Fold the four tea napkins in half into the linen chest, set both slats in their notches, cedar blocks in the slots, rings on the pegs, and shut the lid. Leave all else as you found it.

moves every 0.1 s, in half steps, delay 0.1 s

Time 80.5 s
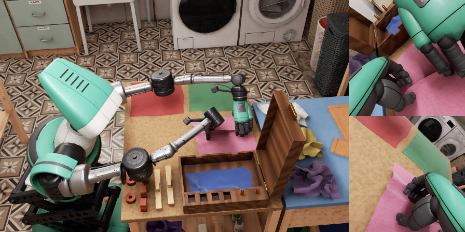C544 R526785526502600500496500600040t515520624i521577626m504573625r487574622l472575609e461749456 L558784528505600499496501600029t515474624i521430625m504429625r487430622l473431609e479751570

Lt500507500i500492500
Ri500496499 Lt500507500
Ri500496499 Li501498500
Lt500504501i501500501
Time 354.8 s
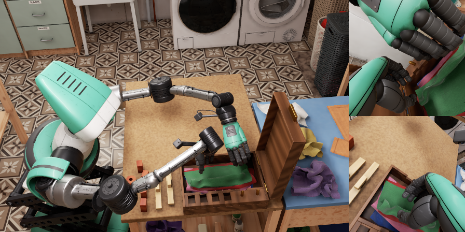C544 R515758460496598480493519598026t515526624i521567626m504567625r487568622l472569610e451733415 L548759468531593483500518598026t515474624i521432625m504433625r488432621l473431609e479746554

R497502505t500504500i500494500m500495500r500494500l500494500 L498504502t500495500i500505500m500505500r500505500l500505500
R495508507 L501508504
R494512509t500504500i500494500m500495500r500494500l500494500 L501514506t500495500i500505500m500505500r500505500l500505500
R492514510t500504500i500494500m500495500r500494500l501494500 L501516508t500496500i500505500m500505500r500505500l500505500
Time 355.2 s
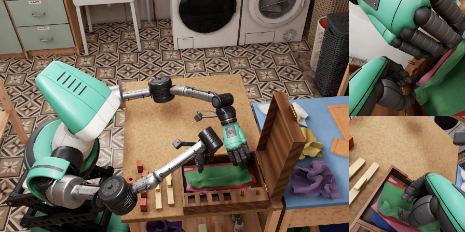C544 R514760461496598480493519598017t515530624i521562626m504562625r487562622l472563610e450733414 L548761469531593483500518598016t515469624i521437625m504438625r488437621l473435609e479747555

R490514510i500495500m500495500r500495500 L501516508t500497500i500505500m500505500r500505500l500505500
R490514512t500503501m500495500 L502516510t500496500i500505500m500504500r500505500l500504500e499504514
R490516514t500504501 L500520510t500496500
R490518514t500505500m500499500 L502520510t499500500i500501500
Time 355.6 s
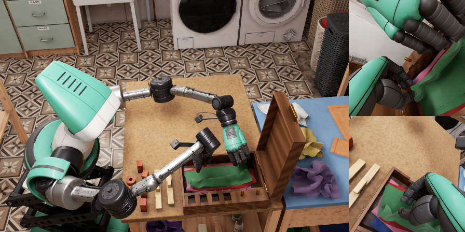C544 R513762463496598480493519598009t515533625i521557626m504557626r487557622l473559610e450734412 L549764470532593483500518598008t515466624i521443626m504443625r488442622l473440609e479748557

R488520514t500505498i500497499m500499499 L502524510t500494498i500504499m500503499
R488522512t499502500i500499500m501500500 L502524510t500498500i500501500m500501500
R491524508t499500500m500501500e496504489 L501524506t500496499i500502499
R492526503i500501500m500501500 L500524500t501492498i499504498m500502499
